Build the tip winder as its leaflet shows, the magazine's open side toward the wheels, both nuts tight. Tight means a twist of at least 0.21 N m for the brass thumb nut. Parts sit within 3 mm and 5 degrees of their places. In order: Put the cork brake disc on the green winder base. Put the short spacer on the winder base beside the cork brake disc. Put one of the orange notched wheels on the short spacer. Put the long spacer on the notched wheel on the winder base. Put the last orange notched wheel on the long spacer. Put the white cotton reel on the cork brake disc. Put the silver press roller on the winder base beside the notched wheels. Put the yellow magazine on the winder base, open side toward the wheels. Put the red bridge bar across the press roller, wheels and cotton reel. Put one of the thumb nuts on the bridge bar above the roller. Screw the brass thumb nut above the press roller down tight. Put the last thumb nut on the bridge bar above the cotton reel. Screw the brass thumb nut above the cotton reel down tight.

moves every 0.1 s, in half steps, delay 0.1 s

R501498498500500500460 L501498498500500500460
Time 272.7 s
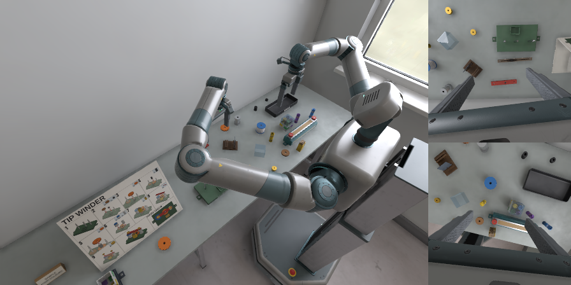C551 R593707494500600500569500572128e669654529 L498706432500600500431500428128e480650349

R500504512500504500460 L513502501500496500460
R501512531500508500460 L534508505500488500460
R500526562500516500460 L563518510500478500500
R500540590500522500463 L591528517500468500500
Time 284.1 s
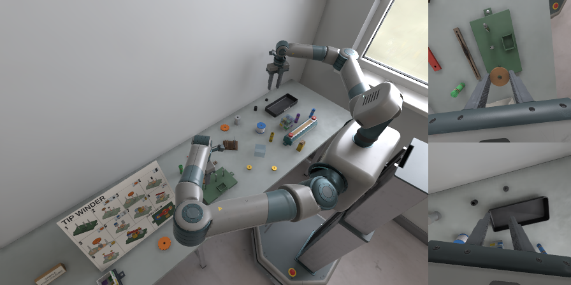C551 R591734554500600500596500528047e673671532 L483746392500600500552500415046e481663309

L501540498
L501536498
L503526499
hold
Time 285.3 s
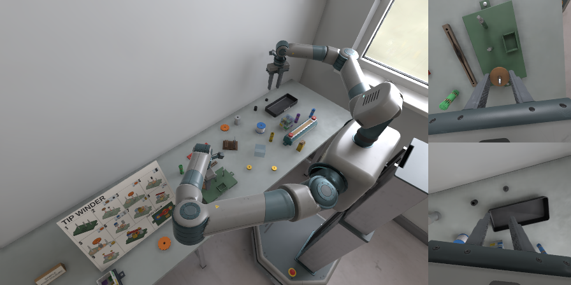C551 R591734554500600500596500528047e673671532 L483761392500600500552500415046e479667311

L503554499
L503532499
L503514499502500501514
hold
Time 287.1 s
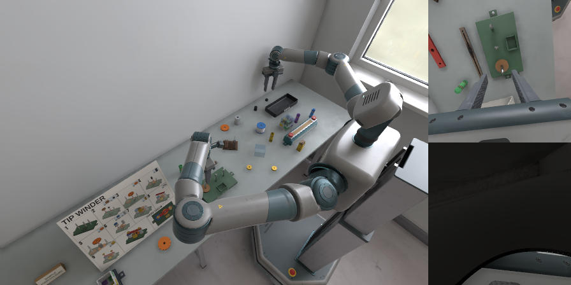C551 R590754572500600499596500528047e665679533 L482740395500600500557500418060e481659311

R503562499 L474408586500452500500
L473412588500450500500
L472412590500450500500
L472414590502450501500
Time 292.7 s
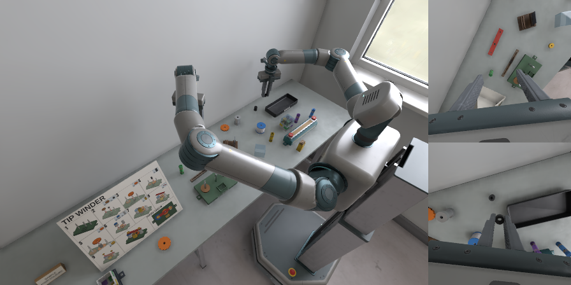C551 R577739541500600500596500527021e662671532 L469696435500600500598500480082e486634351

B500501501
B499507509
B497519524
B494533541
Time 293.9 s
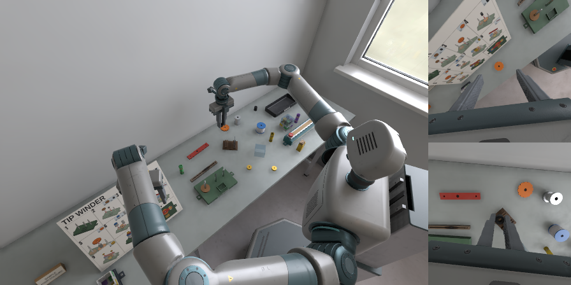C551 R502738472500600500581500559021e589671496 L439696334500600501599500516082e484634266

hold
hold
hold
hold
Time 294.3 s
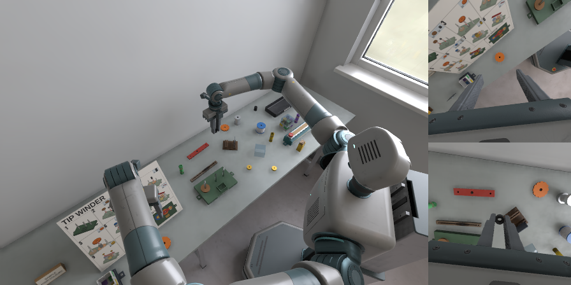C551 R497739466500600500579500561021e579671489 L438696326500600500598500519082e486634255

hold
hold
hold
hold
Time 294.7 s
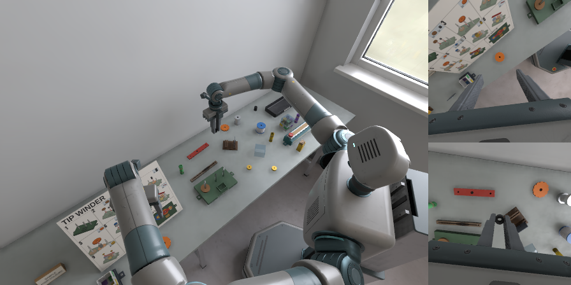C551 R497739465500600500579500562021e579671489 L438696325500600500598500519082e486634255

hold
hold
hold
hold
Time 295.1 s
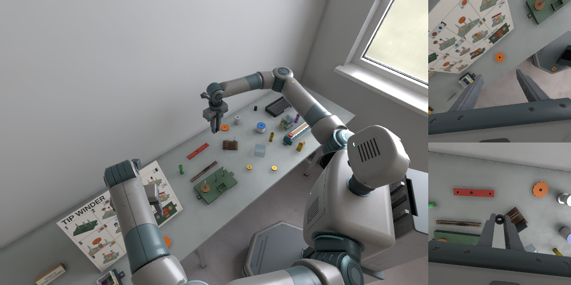C551 R497739465500600500579500561021e579671489 L438696326500600500598500519082e486634255

R501498478
R502498455
R501498425
R501498400500502500500
R502498379
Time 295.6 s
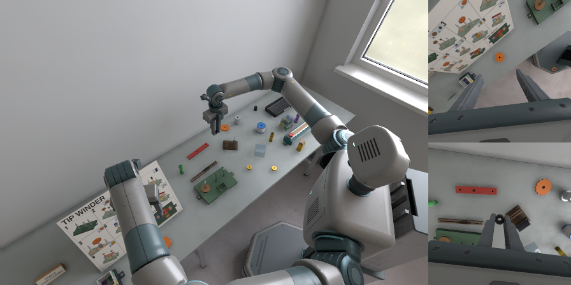C551 R497739460500600500579500561021e578671489 L438696326500600500598500519082e486634255

R502498366
R502498359e436490464
R501498356498502499500
R501496356
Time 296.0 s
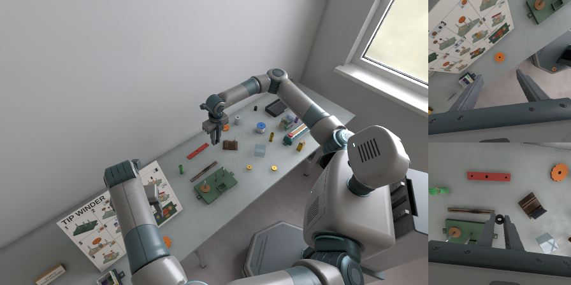C551 R497739442500600500580500561021e570670485 L438696326500600500598500519082e486634255

R501498356
R503498357
R503504361499502502500
R502524382e432508446
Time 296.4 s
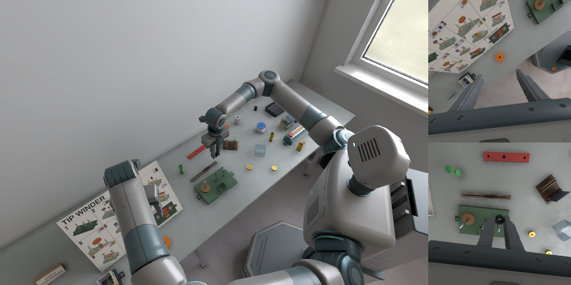C551 R497739420500600500580500560021e559669477 L438696326500600500598500519082e486634255

R503544410e445518455
R503556446
R504554472
R503538490
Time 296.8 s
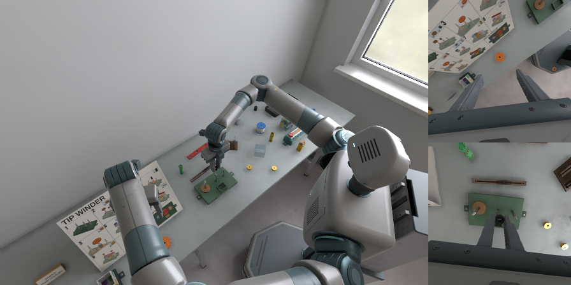C551 R497744404500600500580500559021e550670470 L438696326500600500598500519082e486634255

hold
R503506499500500500500
hold
hold
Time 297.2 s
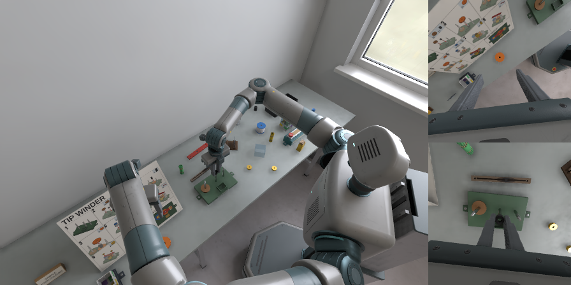C551 R497749403500600500581501559021e549673470 L438696326500600500598500519082e486634255

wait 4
R502500504
hold
hold
hold
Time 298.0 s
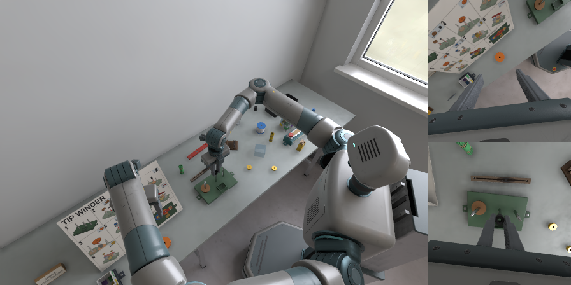C551 R497749403500600500581500559021e550673470 L438696326500600500598500519082e486634255

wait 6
R503500499
R502504497
R502506497
R502508497
R503510499
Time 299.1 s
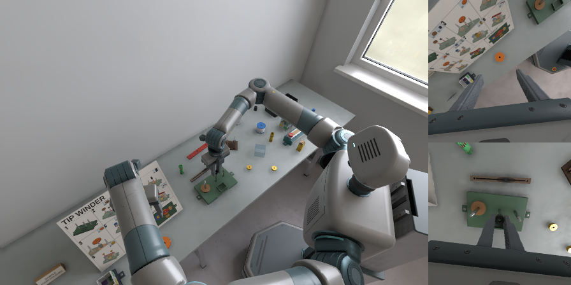C551 R497750403500600500581500559021e549673470 L438696326500600500598500519082e486634255

R503512499
R503514499
R503514499
R503510499
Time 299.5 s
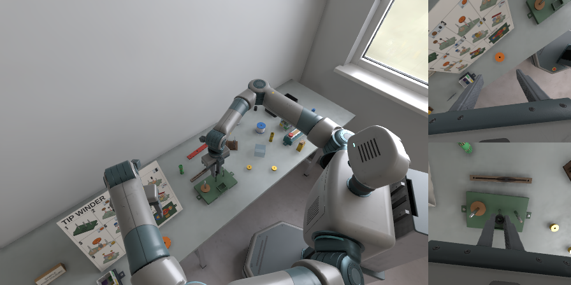C551 R497751403500600500581500559021e549675470 L438696326500600500598500519082e486634255

hold
hold
hold
hold
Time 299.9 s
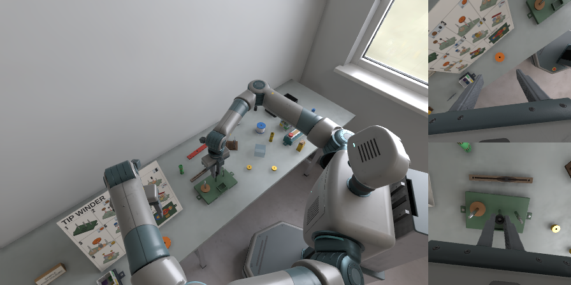C551 R497753403500600500581500559021e549675470 L438696326500600500598500519082e486634255

R502522501
R502546501
R502572501
R502582501
R502576501
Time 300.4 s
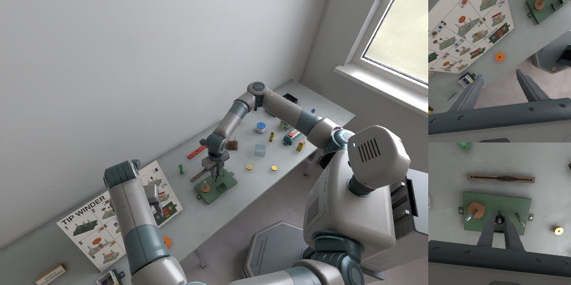C551 R497758403500600500581500559021e549679470 L438696326500600500598500519082e486634255

R503560499
R503538499
R503518499500500500513
hold
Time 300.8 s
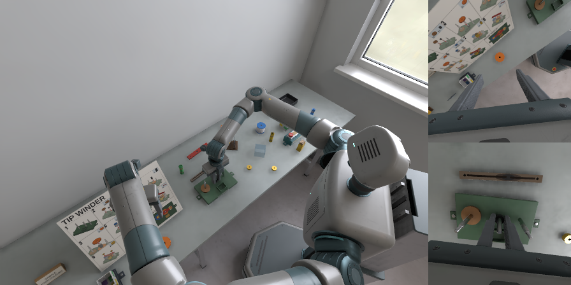C551 R497769403500600500581500559021e548685469 L438696326500600500598500519082e486634255

hold
hold
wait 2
R503476499 L503522499
R503450499 L504550500
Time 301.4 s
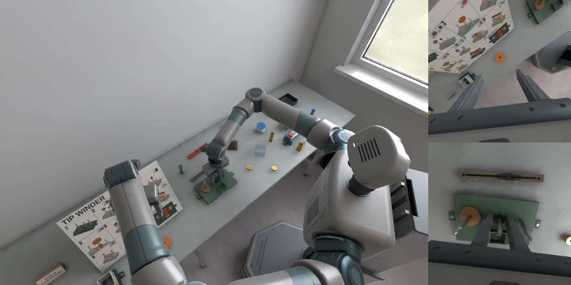C551 R497770403500600500581500559034e548686469 L438696326500600500598500519082e486634255

R500412500e502448504 L504588500
R502386501e503428502 L503616502
R506366510 L503636499
R513362521500502500500 L503650499
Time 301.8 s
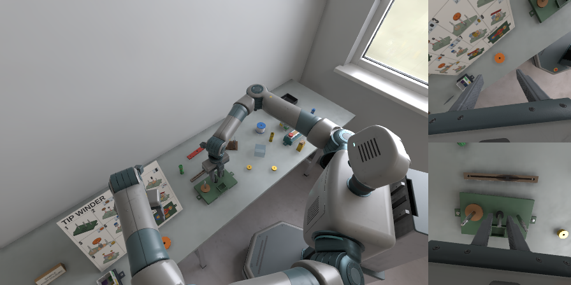C551 R497760403500600500581500559034e549680469 L438706326500600500598500519082e484638254

R531384554500506500500 L504654500e474570501
R548416587500508500500 L505656503e474570506
R560452617500512500500 L505658503e474574509
R569474633500512500512 L505656503e474578513
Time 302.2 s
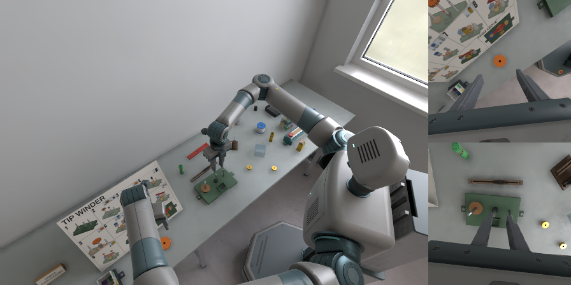C551 R500742409500600500582500558034e555669474 L438729326500600500598500519082e481649253

R571486639500514500500 L504654500e477576517
R574492638501514498500 L503646499
R574494638501514498500 L503624499
R574494638501512498500 L503598499
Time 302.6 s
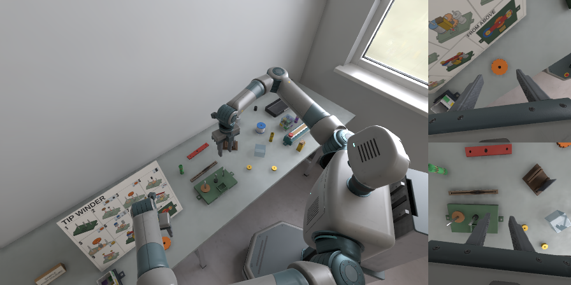C551 R510738429499600499585501552046e574669486 L439753326500600500598500519082e477660254

R574492638500512500500 L503562499
R573492640500514500500e623512538
R573492640500514500500e625508531 L503512499
R571492639503514499500
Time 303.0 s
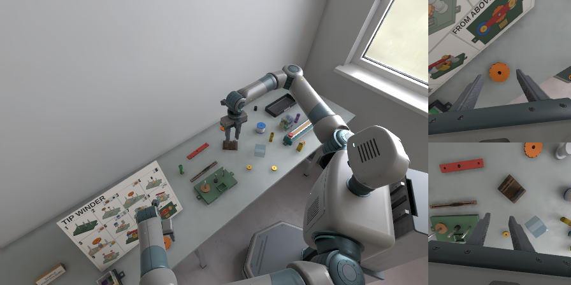C551 R521738450500600499589501546046e594671495 L439766326500600500598500519082e476666256

R572494637503514499500
R572494637503514499500
R572494637501514498500
R574492638500512500500
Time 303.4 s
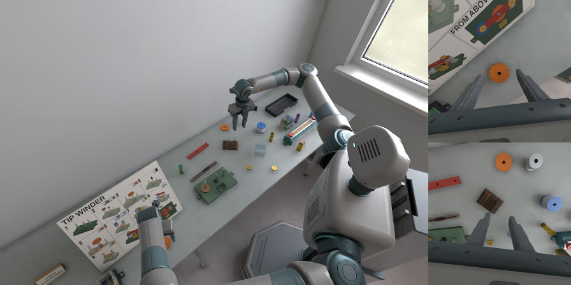C551 R531737472500600499592501539046e613673498 L439766326500600500598500519082e476667256

R572492637500512500500 L501498498
R574492638502512501500e574508498
R572494637503514499500
R572492637503514499500
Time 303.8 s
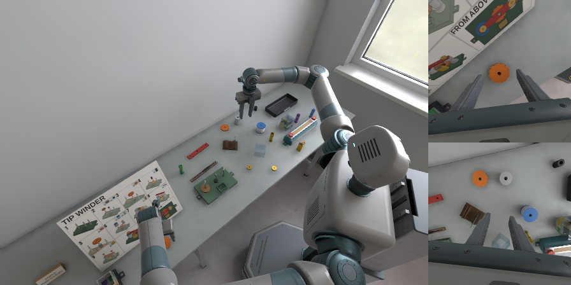C551 R542736493500600499594501533046e627675499 L439766326500600500598500519082e476667256

R572492637503514499500
R572492637503514499500
R570492632503512499500
R565494624503512499500
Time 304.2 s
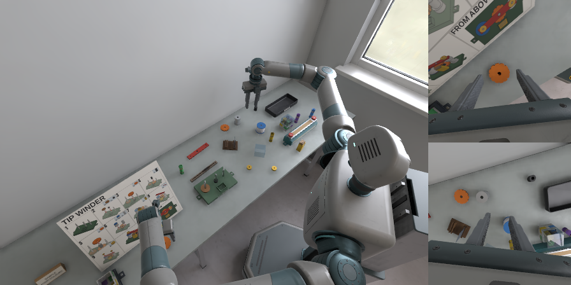C551 R552735514500600499596501526046e636677498 L439766326500600500598500519082e476667256

R557494606502510501500
R545494583500508500500
R530494553
R517496528
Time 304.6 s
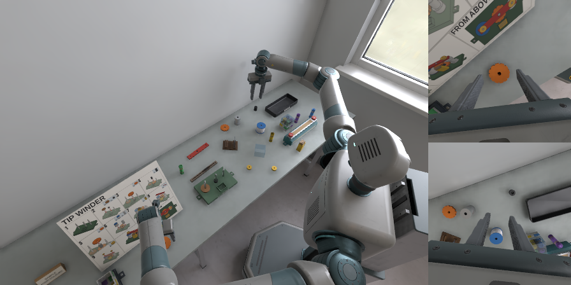C551 R561735532499600499598501521046e639677498 L439766326500600500598500519082e476667256

R506496510503502499500
hold
hold
hold
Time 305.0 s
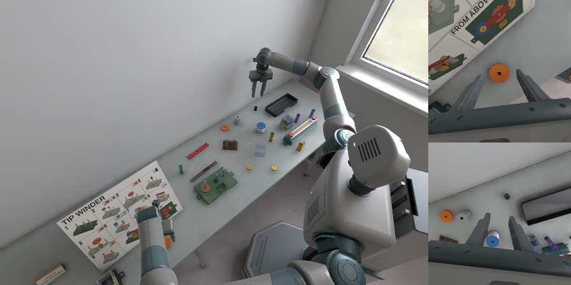C551 R563735536500600499598500520046e639677498 L439766326500600500598500519082e476667256

hold
hold
R500496496
R501496494
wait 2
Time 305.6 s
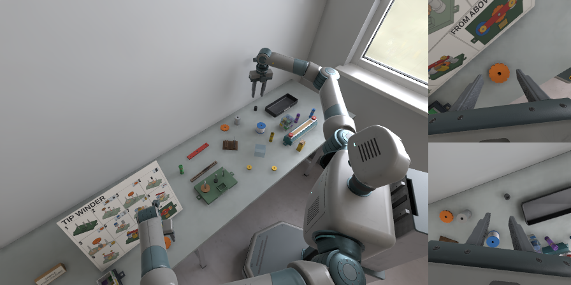C551 R563734535500600500598500519046e639677498 L439766326500600500598500519082e476667256

hold
hold
L500516496
L500534496
L500546496
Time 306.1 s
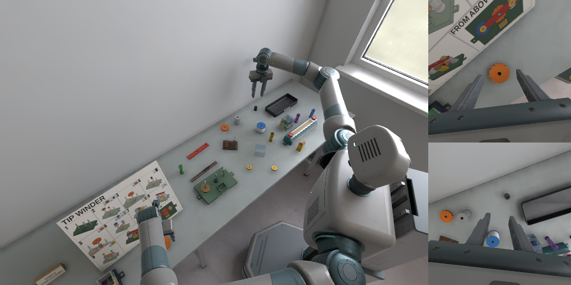C551 R563734535500600500598500519046e639677498 L439767326500600500598500519082e476667256

L500544496
L500530496
hold
hold
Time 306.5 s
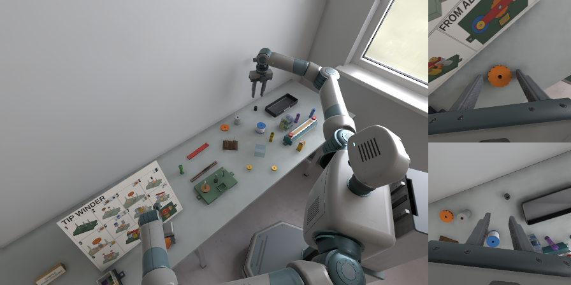C551 R563734535500600500598500519046e639677498 L438773326500600500598500519082e475671257

L502500497500500500469
hold
hold
hold
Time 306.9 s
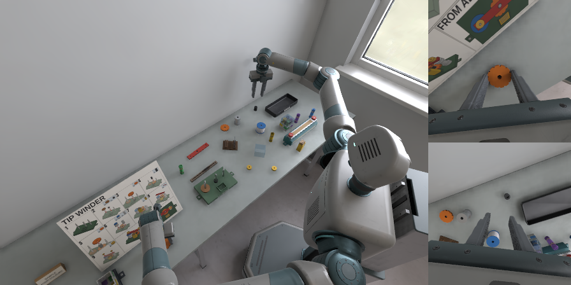C551 R563734535500600500598500519046e639677498 L438774326500600500598500519056e475671257

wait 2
L501476498
L501448498
L501410498
L503382499e511436493
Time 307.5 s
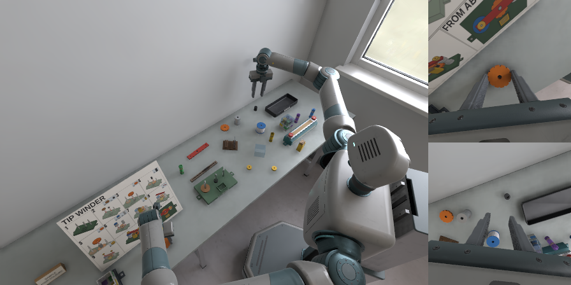C551 R563734535500600500598500519046e639677498 L438770326500600500598500519056e475670256

L503362502500498500500
L508354509500494500500
L526368531500484500500
L546390556500474500500
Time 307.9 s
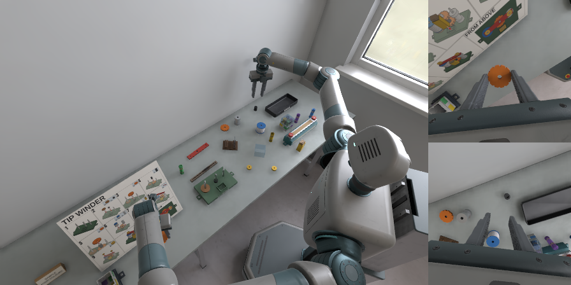C551 R563734535500600500598500519046e639677498 L439750327500600500598500521056e477660254

L567428584500462500500
L582460604500454500500e497458579
L590484613500450500500e495464594
L593494617501448498500e498466602
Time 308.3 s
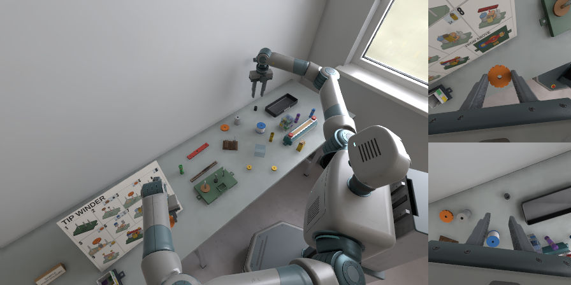C551 R563734535500600500598500519046e639677498 L448739339500600500592500539056e478651260

L594498618501446498500e499472607
L594498618501446498500
L594498618500446500500
L594498618502446501500
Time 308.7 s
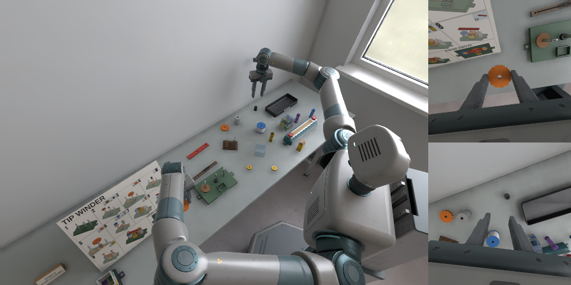C551 R563734535500600500598500519046e639677498 L462739357500600500578500563056e478646275

L596500619502446501500
L596500619502446501500
L595498620500446500500e530482630
L593498619500446500500e538482632
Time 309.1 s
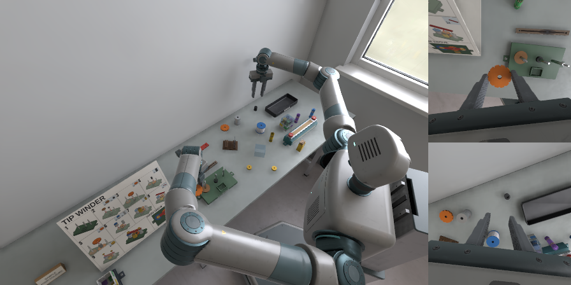C551 R563734535500600500598500519046e639677498 L476739376500600500557500582056e480642293

L593498619500446500500e544484630
L591502616502448501500e547492628
L581520601502454501500e542506613
L567542581503462499500e534520598
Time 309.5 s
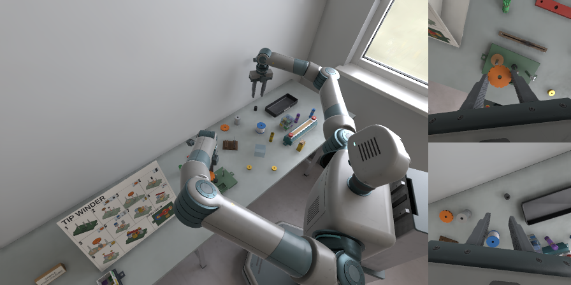C551 R563735535500600500598500519046e639677498 L490739394500600499532501595056e486639313

L544556552e520532571
L524556527503486499500e508532546
L510540510e500528525
hold
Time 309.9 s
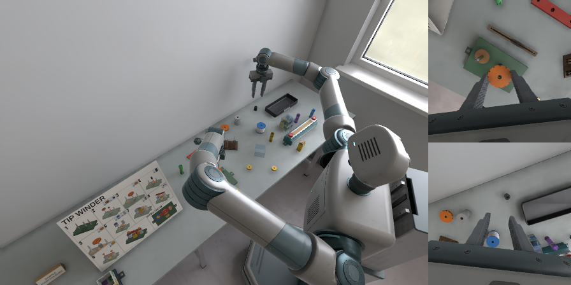C551 R563734535500600500598500519046e639678498 L497747403500600500519500598056e490642325

hold
hold
hold
hold
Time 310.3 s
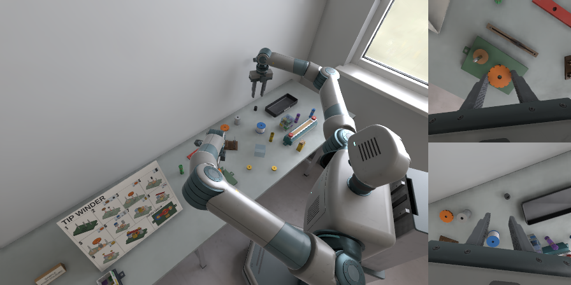C551 R563734535500600500598500519046e639677498 L497749404500600500518500598056e490644326

hold
hold
hold
L500496496
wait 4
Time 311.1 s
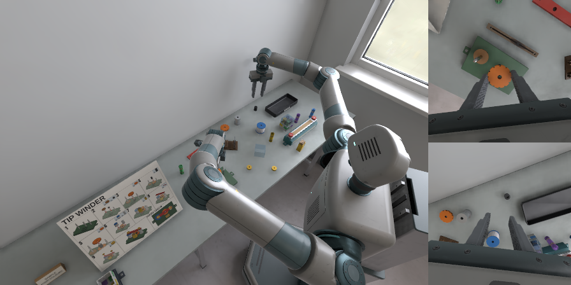C551 R563734535500600500598500519046e639677498 L497749403500600500518500598056e490644326

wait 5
L502502497
L502504497
L502508497
L502508497
L501510498
L501512498
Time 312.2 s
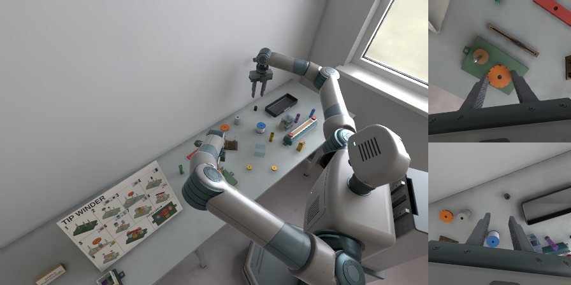C551 R563734535500600500598500519046e639677498 L497750403500600500518500598056e490644326

L501516498
L501516498
hold
hold
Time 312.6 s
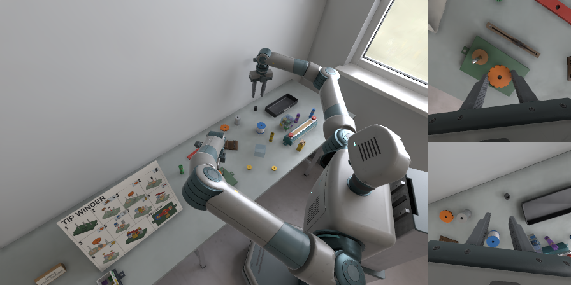C551 R563734535500600500598500519046e639677498 L497752403500600500518500598056e489646327

hold
hold
L502516497
L502536497
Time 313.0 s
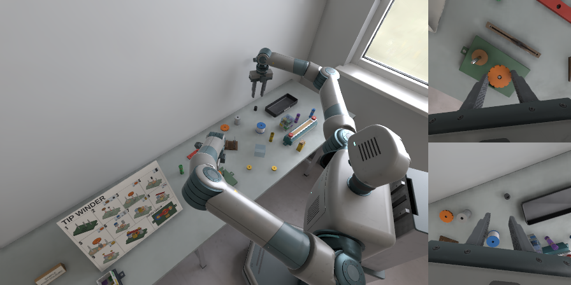C551 R563734535500600500598500519046e639677498 L497753403500600500518500598056e489646327

L502558497
L501568498
L501562498
L501548498
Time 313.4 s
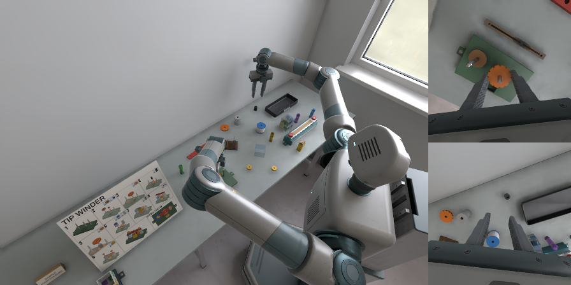C551 R563734535500600500598500519046e639677498 L497761403500600500518500598056e489651329

L502530497
L502514497500500500514
hold
hold
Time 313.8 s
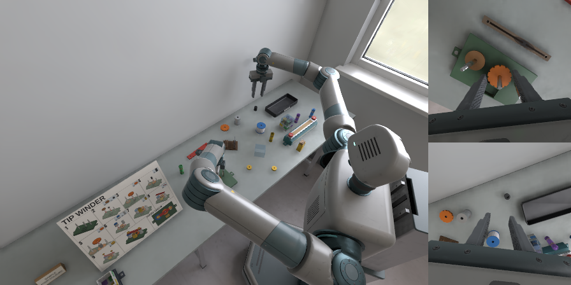C551 R563734535500600500598500519046e639677498 L497766403500600500518500598070e488654330

hold
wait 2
R507504513 L501474498
R510512531 L501446498
R519524552 L501408498
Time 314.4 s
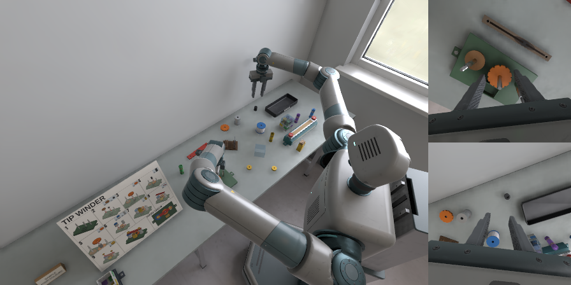C551 R563735536500600500598500519046e639677498 L497766403500600500518500598070e488655330

R522538563 L500380496
R520566555 L493364484500494500500
R513590537e485512503 L482358467500486500500e504448472
R508604518 L464380438500472500500e502424428
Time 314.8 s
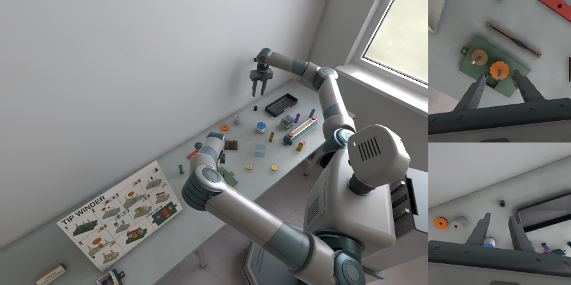C551 R566740544500600499598500519046e637678498 L497751403500600500518500598070e489645326

R505602507 L447406410500460500480
R502586501 L435430392500452500500
R503570499 L432442384500448500500
R501546498 L431448383500446500500
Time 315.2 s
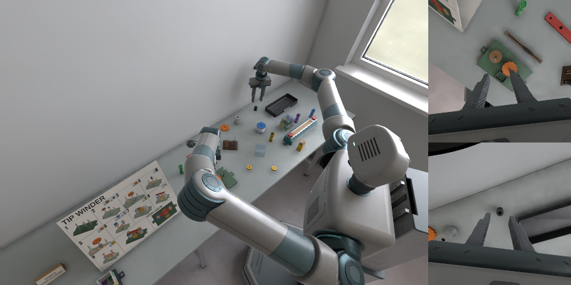C551 R566756547500600499598500519046e636680498 L490735392500600500501500600050e489634313

L431450383500446500500
L429450382500446500500
L429450382498446499500
L429450382498444499500
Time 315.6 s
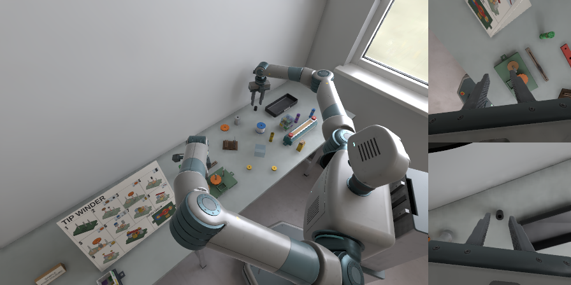C551 R566762547500600500598500519046e636681498 L479727375500600501473499596050e488628295

L429450382498444499500
L429450382500444500500e501494397
L429448382500446500500e502500398
L429450382499446502500e498514398
